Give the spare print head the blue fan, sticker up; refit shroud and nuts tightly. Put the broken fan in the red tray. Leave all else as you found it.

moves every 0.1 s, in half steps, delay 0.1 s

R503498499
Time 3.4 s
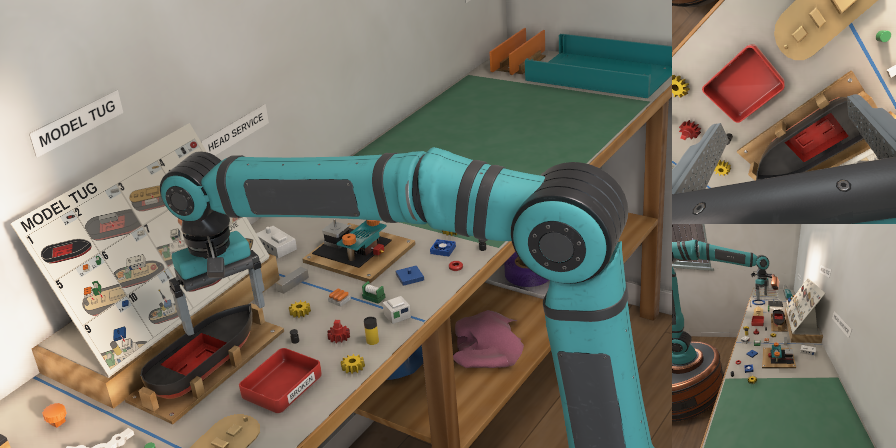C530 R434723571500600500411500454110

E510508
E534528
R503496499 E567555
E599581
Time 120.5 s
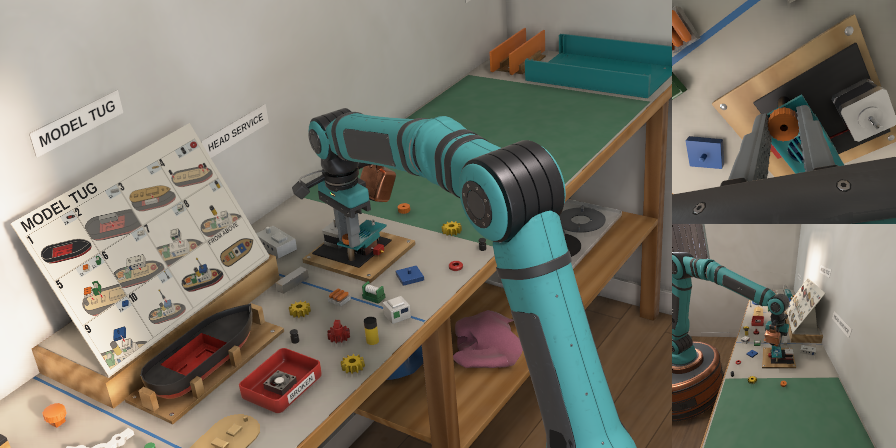C530 R480754672500600500451500587025

R501496498500630500500
R500496498500630500500
R500496498500624500500
R499496498500586500500
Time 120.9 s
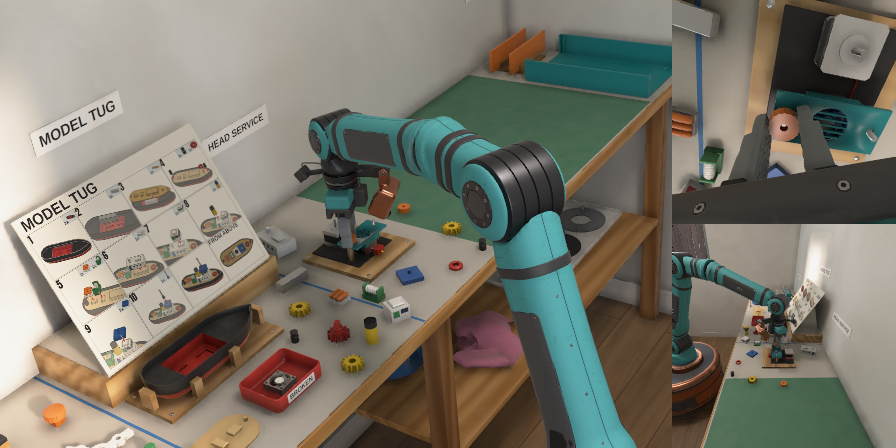C530 R480754672500600500532500595025

hold
R500496497500510500500
hold
hold
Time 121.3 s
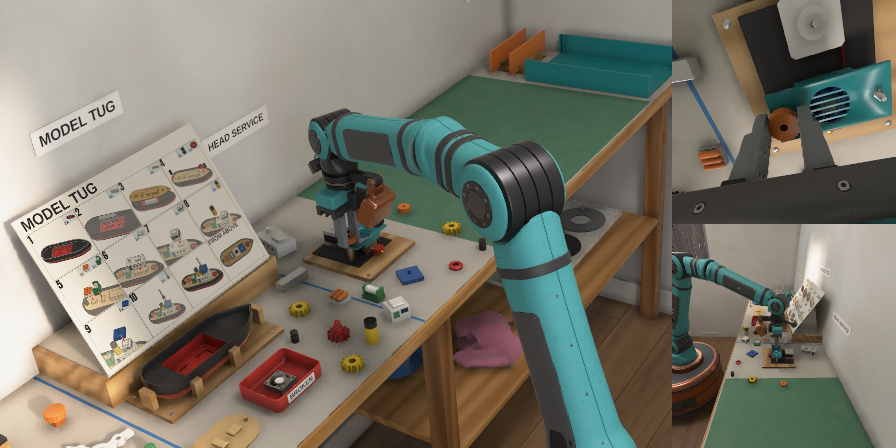C530 R480754672500600500565500576025

R500496497500484500510
R500496497500464500509
R500496497500428500500
R502496499500396500500
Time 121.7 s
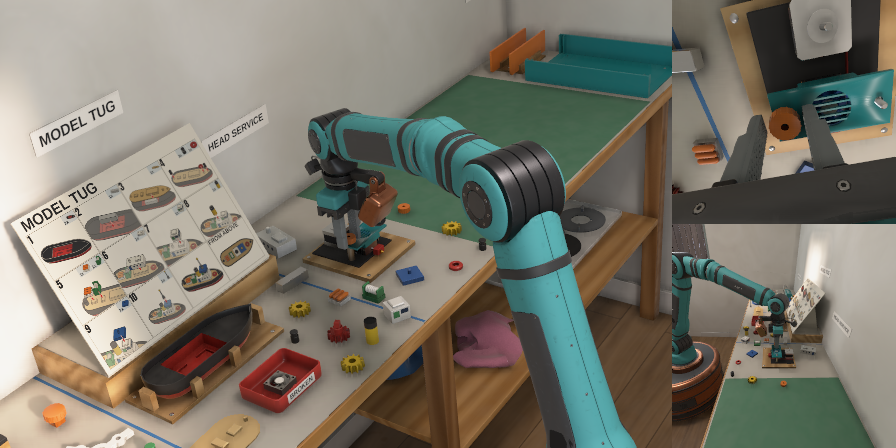C530 R480754672500600500554500584034

R502498499500376500500
R502498499500370500500
R500498500500370500500
R500496498500368500500
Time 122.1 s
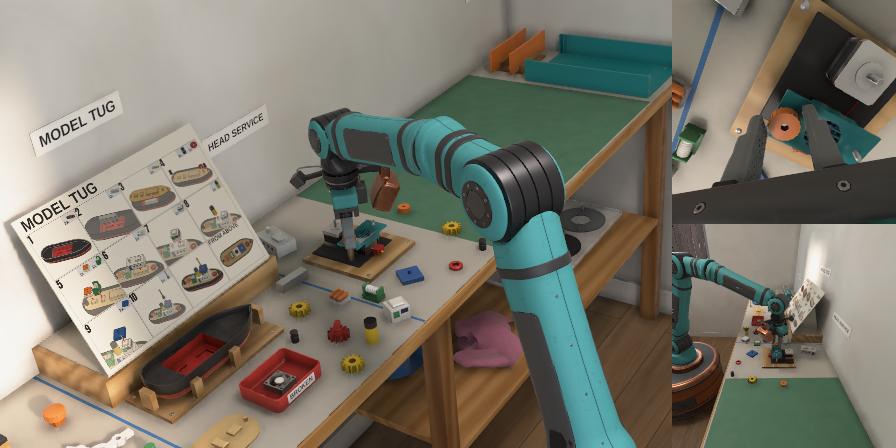C530 R480754672500600500480500598034

R501498498500368500500
R501498498500368500500
R501498499500370500500
R502496499501370502500
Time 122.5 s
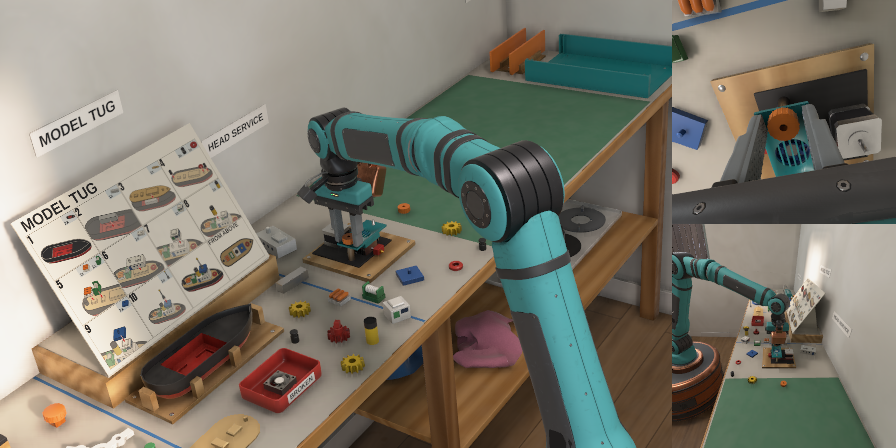C530 R480754672500600499414500551034

R501496497501368502500
R502498498500368502500
R502498498500368500500
R502498498500370500500
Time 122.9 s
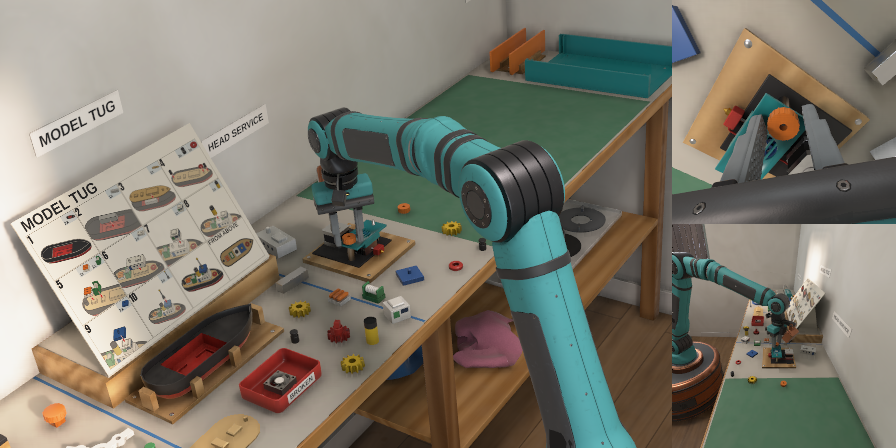C530 R480754672500600500405500470034

R501496498500370500500
R501498498500368500500
R500498500500368500500
R502498499500368500500
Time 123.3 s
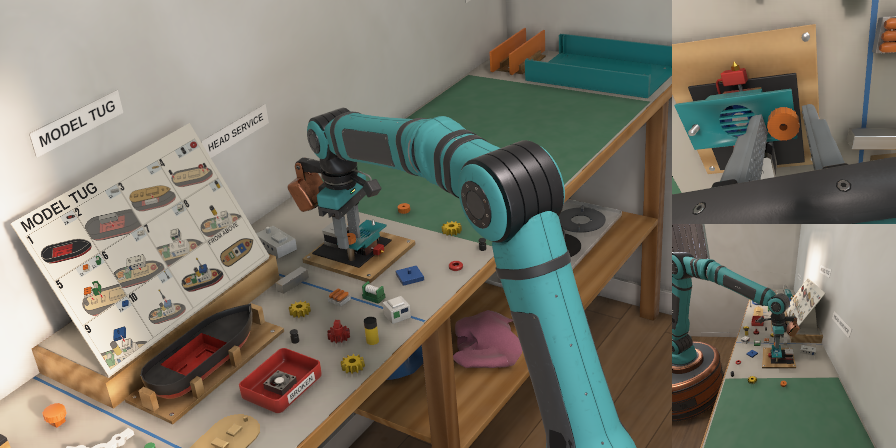C530 R480754672501600500458500409034

R499496498499370503500
R502496498498370502500
R500496498500370500500
R501498498500368500500
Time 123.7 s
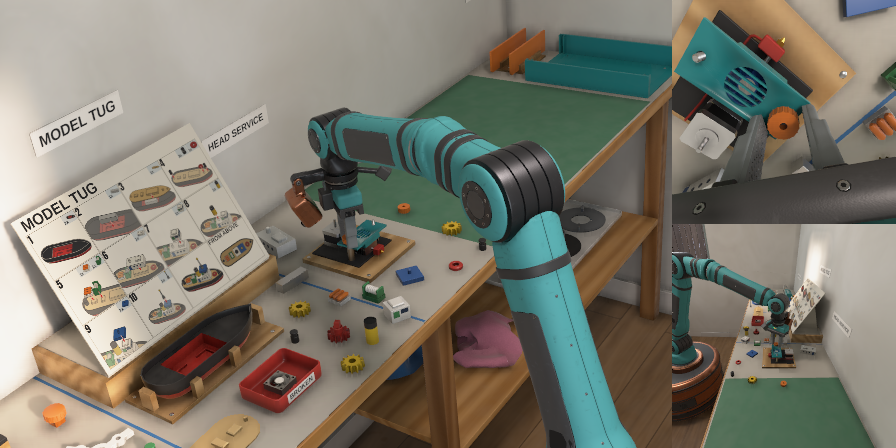C530 R480754672500600500538500408034

R501498498500368500500
R501498498500368500500
R502498499500368500500
R500496500500376500500
